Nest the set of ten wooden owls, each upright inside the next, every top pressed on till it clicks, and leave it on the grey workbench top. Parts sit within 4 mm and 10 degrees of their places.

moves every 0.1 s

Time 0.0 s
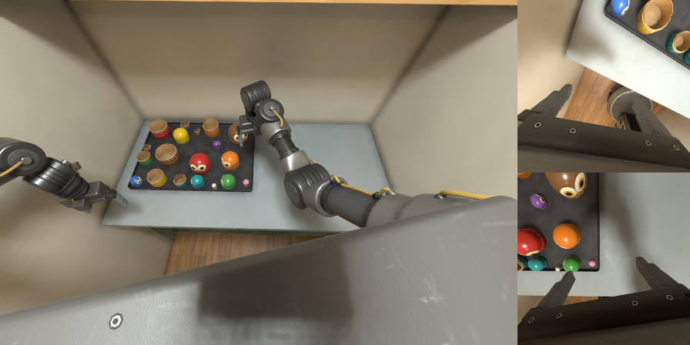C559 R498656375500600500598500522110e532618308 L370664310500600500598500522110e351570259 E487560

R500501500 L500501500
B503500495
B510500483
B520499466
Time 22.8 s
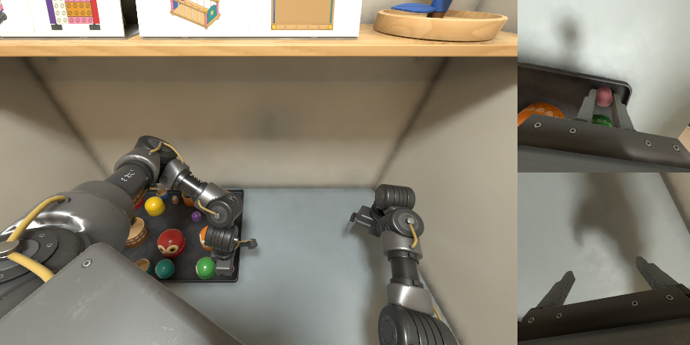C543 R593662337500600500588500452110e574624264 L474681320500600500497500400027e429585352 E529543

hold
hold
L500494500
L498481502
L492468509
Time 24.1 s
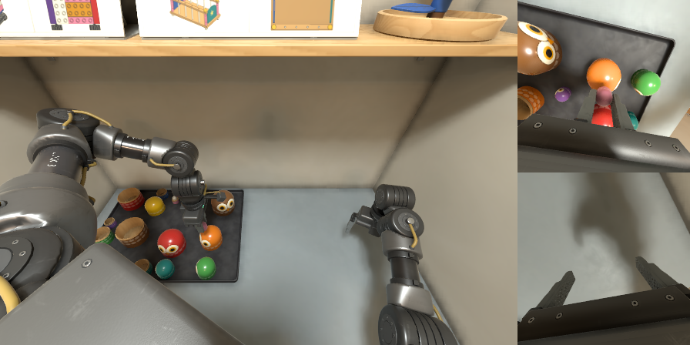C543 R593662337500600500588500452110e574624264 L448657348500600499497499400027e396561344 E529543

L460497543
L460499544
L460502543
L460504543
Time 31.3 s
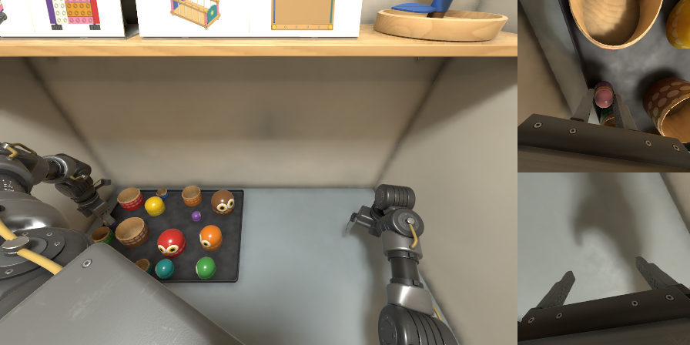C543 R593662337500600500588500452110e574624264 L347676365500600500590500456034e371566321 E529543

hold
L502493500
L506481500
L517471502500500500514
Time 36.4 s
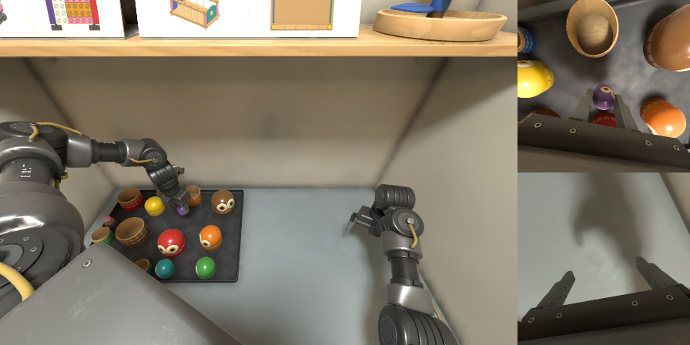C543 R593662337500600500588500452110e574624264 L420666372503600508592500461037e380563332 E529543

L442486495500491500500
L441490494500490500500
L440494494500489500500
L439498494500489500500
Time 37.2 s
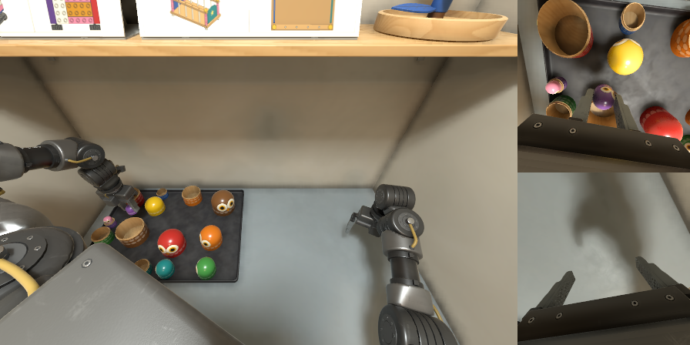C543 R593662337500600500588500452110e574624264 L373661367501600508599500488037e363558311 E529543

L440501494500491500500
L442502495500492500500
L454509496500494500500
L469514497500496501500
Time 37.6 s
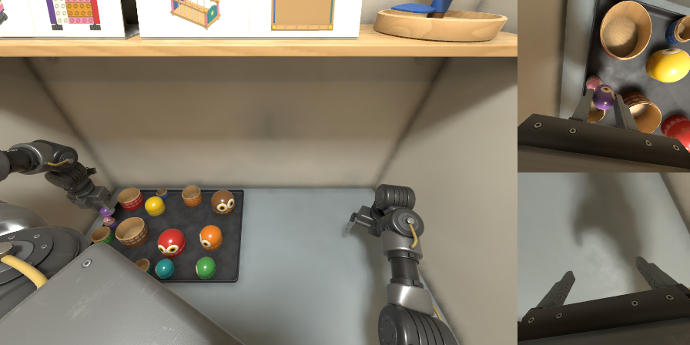C543 R593662337500600500588500452110e574624264 L351662365501600508600499500037e363558310 E529543

L485513498
L495507499
hold
hold
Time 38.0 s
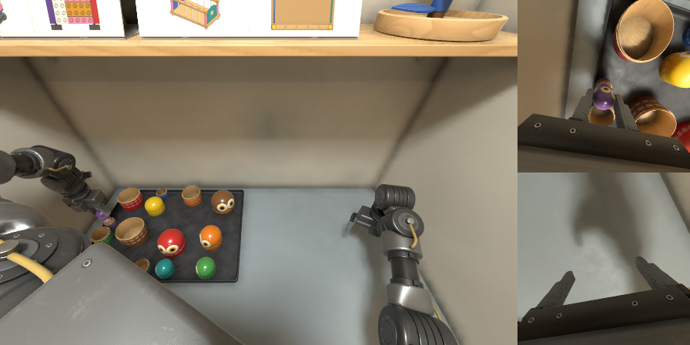C543 R593662337500600500588500452110e574624264 L346665365500600508600500501037e364559311 E529543

hold
hold
L501506500
L502512500
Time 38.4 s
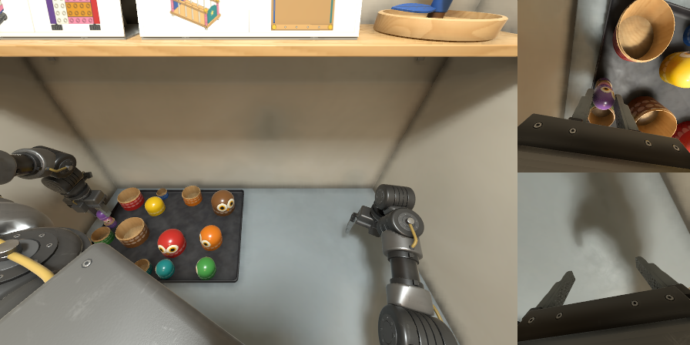C543 R593662337500600500588500452110e574624264 L347666365500600507600500501037e364559312 E529543

L502518500
L501519500
L500518500
L500515499
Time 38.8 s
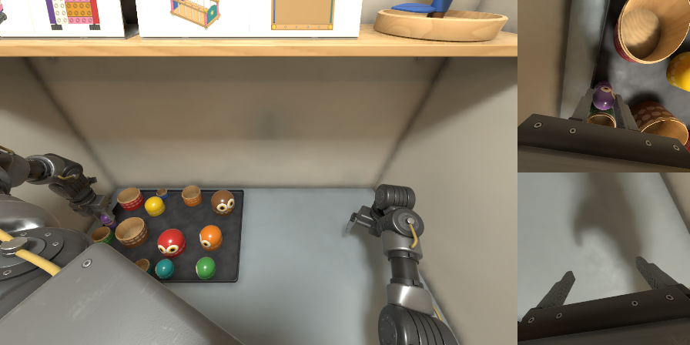C543 R593662337500600500588500452110e574624264 L347673365500600508600500501037e366562315 E529543

L500515499
L500518500
L499513501
hold
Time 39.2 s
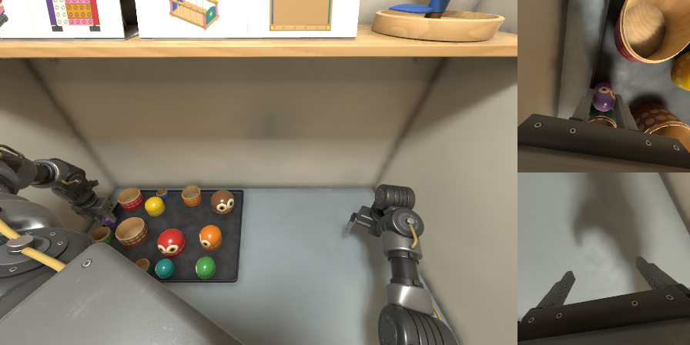C543 R592662338500600500588500452110e573624265 L346676365500600508600500501036e367564318 E529543

hold
hold
L500494501
L503479503
L510463511
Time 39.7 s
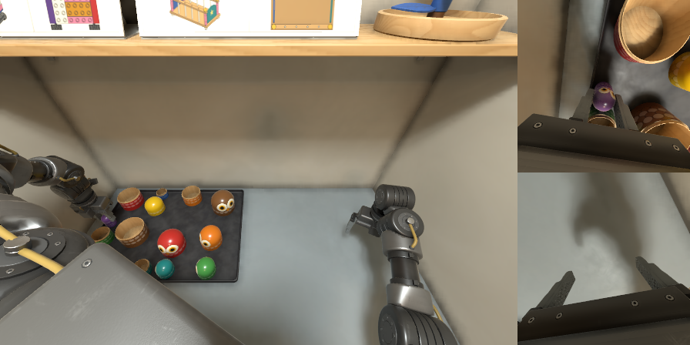C543 R593662337500600500588500452110e575624263 L348673365500600508600500501036e366562314 E529543

L520457518
L530461527
L537472534
L540484539
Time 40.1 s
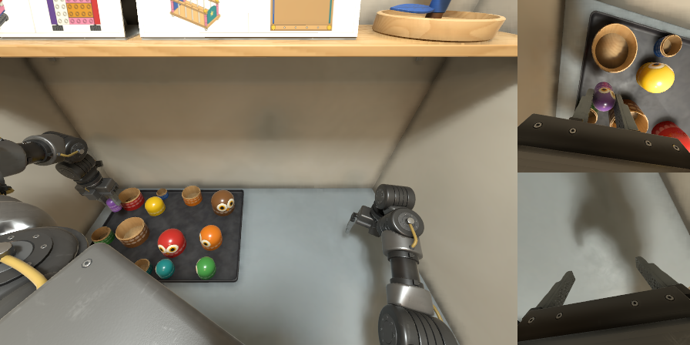C543 R593662338500600500588500452110e574624265 L357657375500600508600500501036e366559317 E529543

L540493541
L541498541
L542502540e536506537
L542507540
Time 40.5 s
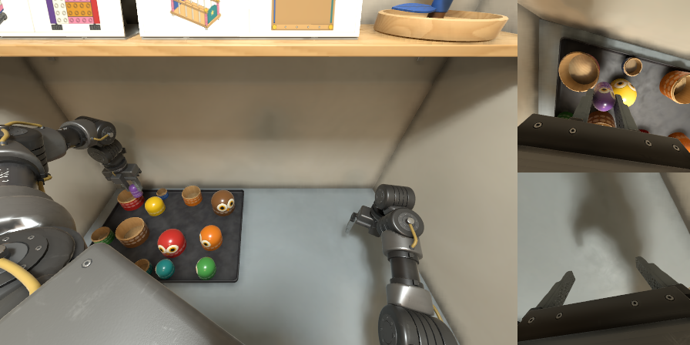C543 R593662337500600500588500452110e574624264 L374656391500600507600500501036e378562330 E529543

L539511538
L530518529
L520520519
L509516509
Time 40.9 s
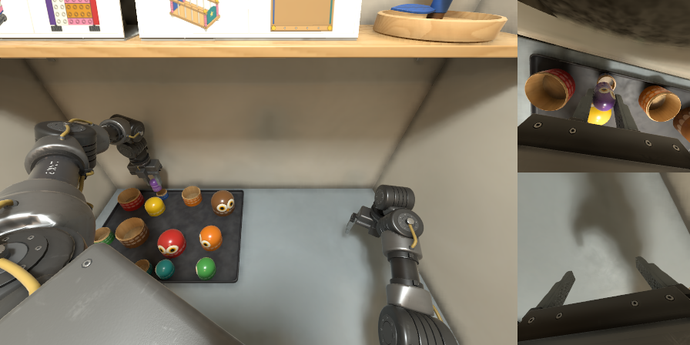C543 R593663337500600500588500452110e574624263 L386662403500600507600500501036e393568341 E529543

L502508502
hold
hold
hold
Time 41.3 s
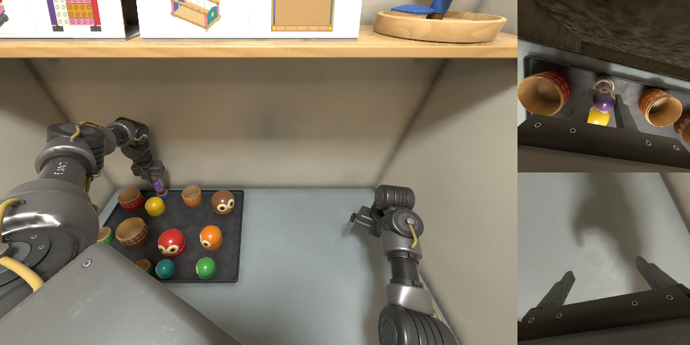C543 R593662337500600500588500452110e574624264 L387664404500600508600500501036e395569343 E529543

hold
L500506500
L501513499
L501524499
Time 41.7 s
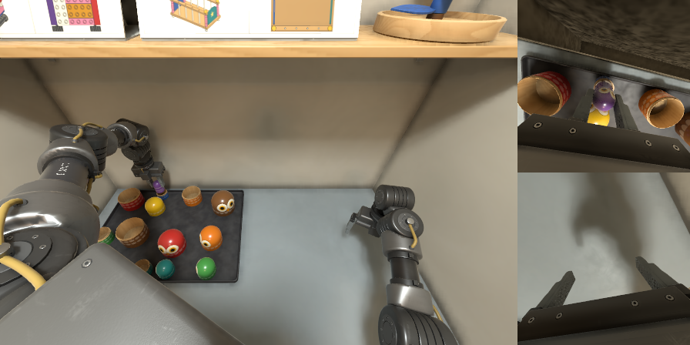C543 R593662337500600500588500452110e574624264 L387666404500600507600500501036e396571343 E529543

L501529500
L501524500
L500514501
hold
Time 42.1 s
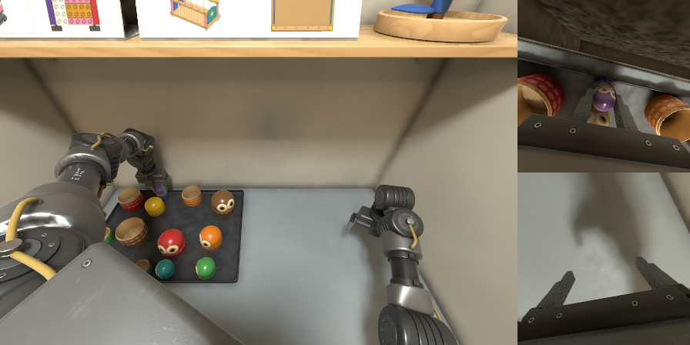C543 R593663337500600500588500452110e574624263 L387675403500600507600500501036e401577344 E529543

hold
L500501499
hold
hold
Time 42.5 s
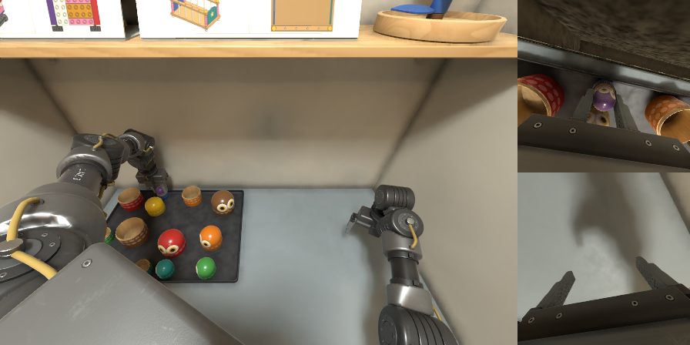C543 R593663337500600500588500452110e574624264 L387675404500600508600500501036e401577344 E529543

hold
L500501500500500500510
L500501500500500500507
hold
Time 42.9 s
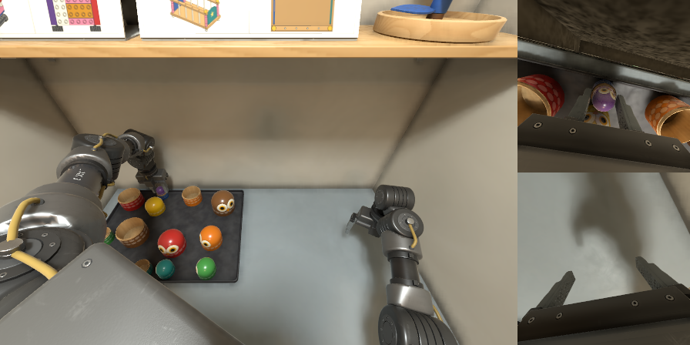C543 R593662337500600500588500452110e574624264 L387675404500600508600500501043e401578344 E529543

hold
L500494498
L499481496
L494473487500500500515
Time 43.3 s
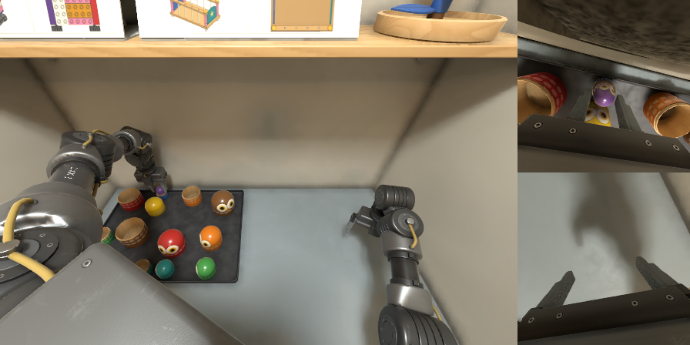C543 R593663337500600500588500452110e574624264 L387670403500600508600500501043e398575343 E529543

L487472472
L481479458
L478490451
L477498447
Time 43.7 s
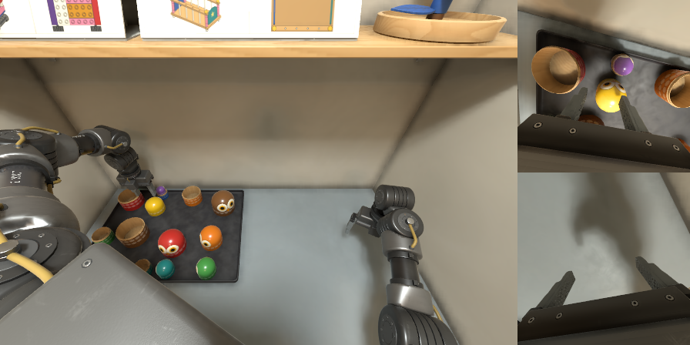C543 R593662338500600500588500452110e574624264 L379664387499600508600501501058e378565330 E529543

L477501447
L477501447
L477501447
Re500501500 L477501446e474484458
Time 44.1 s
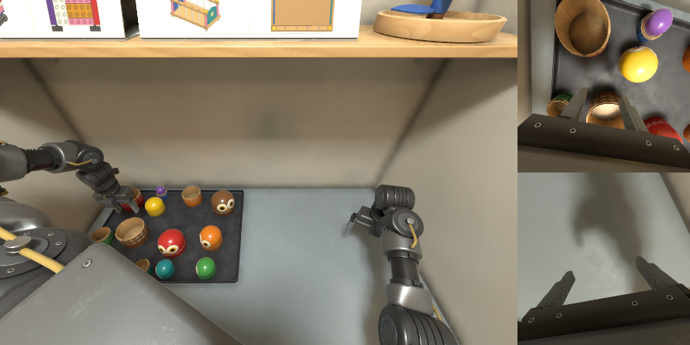C543 R593662337500600500588500452110e574624264 L370664365499600508600500501058e365558313 E529543

L477501447
L477501447
L476501447
L476501447
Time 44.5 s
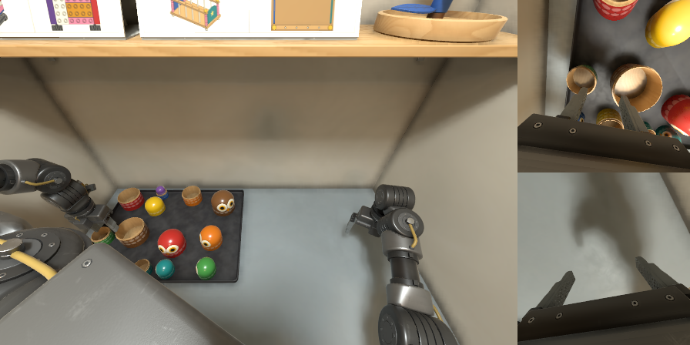C543 R593662337500600500588500452110e574624264 L361663344500600508600500501058e357552297 E529543

L477500447
L477502447e491486463
L477506448e493490466
L481513456e495497475
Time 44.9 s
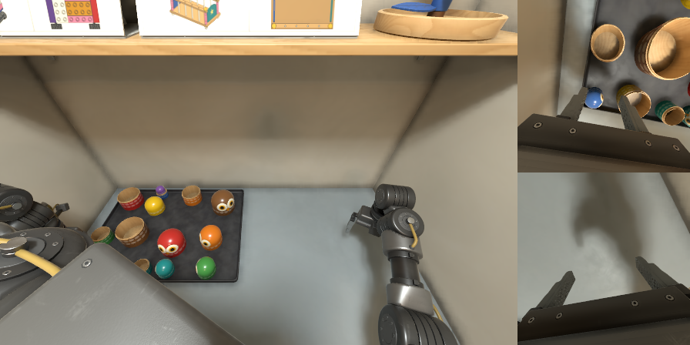C543 R593662337500600500588500452110e574624264 L351664324500600508600500501058e353546282 E529543

L486519469
L493519484
L497513494
hold
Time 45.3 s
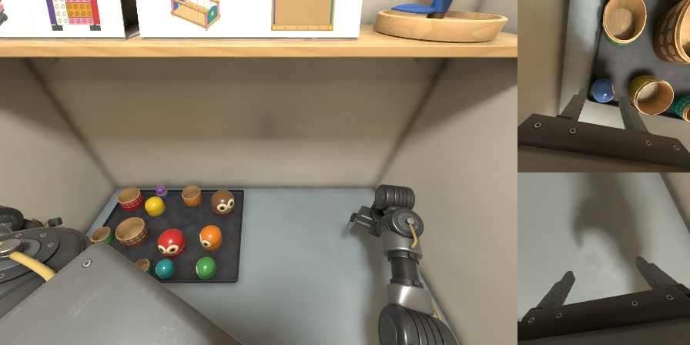C543 R593662337500600500588500452110e574624264 L349671318500600508600500501058e352548280 E529543

L500502500
hold
L500501500
hold
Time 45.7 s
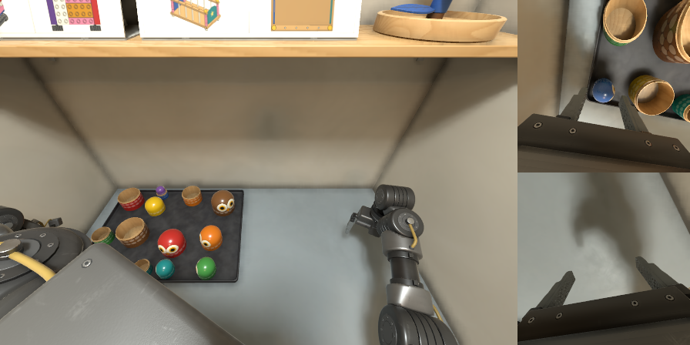C543 R593662337500600500588500452110e574624264 L349671318500600508600500501058e352548280 E529543

hold
hold
L501512499
L501522499
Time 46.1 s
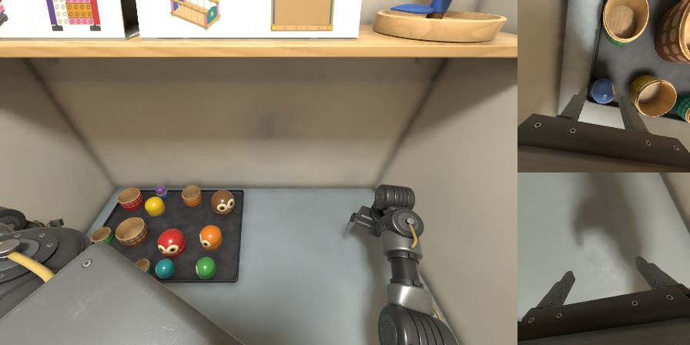C543 R593662338500600500588500452110e574624264 L349673318500600507600500501058e352549281 E529543

L501523500
L500515500
hold
hold
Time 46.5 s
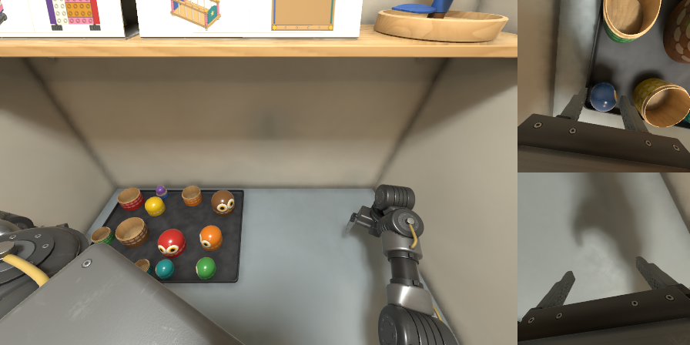C543 R593662337500600500588500452110e574624264 L349678317500600507600500501058e353552285 E529543

hold
L500501500500500500460
L500502501500500500460
L500501500500500500460
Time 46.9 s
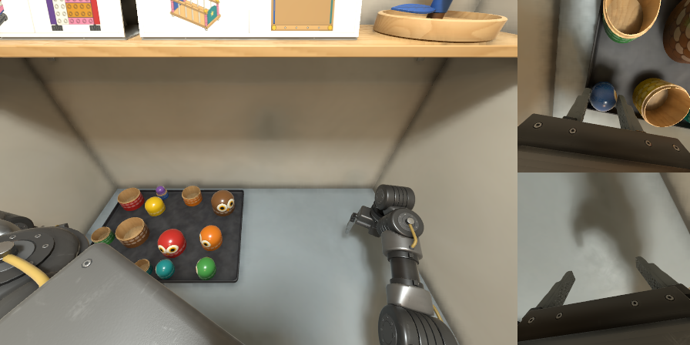C543 R593662337500600500588500452110e574624264 L349679317500600508600500501046e353552285 E529543

L500500500500500500460
L500501499500500500490
L500501500500500500490
L501494500500500500490
L500480500
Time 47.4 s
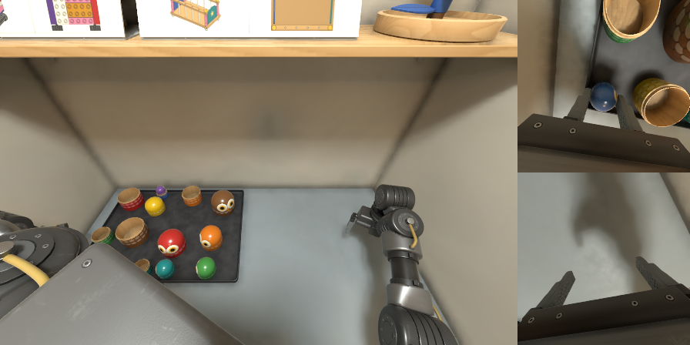C543 R593662337500600500588500452110e574624264 L349678317500600507600500501045e353552285 E529543

L503467506
L508460519
L516464534
L520473546
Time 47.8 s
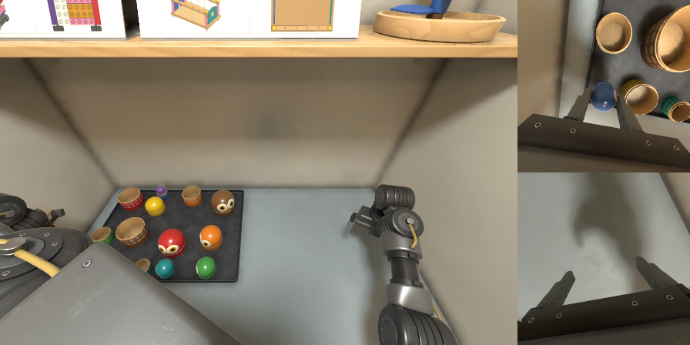C543 R593662338500600500588500452110e574624264 L352664325500600508600500501045e352545281 E529543

L523482552e505507525
L524487554e507513531
L524491554e509515535
L524494554e513516540
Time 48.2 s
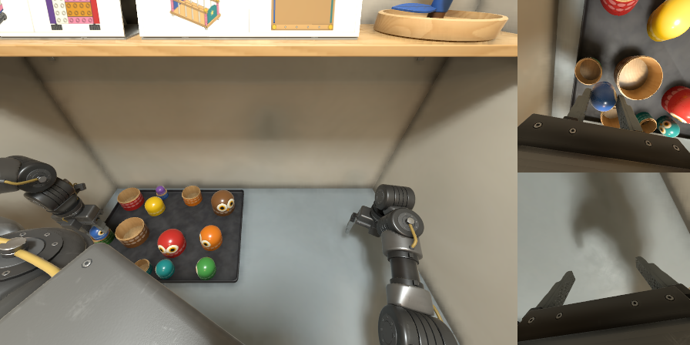C543 R593662337500600500588500452110e574624264 L361657345500600507600500501045e355549292 E529543

L524497554e515517541
L525499554
L525500555
L524500555
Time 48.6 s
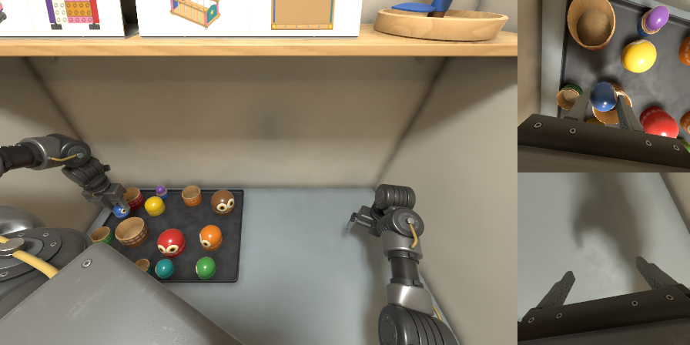C543 R593662337500600500588500452110e574624264 L370656366500600507600500501045e362555309 E529543

L524501555
L524501554
L525501554
L525501554e547513547
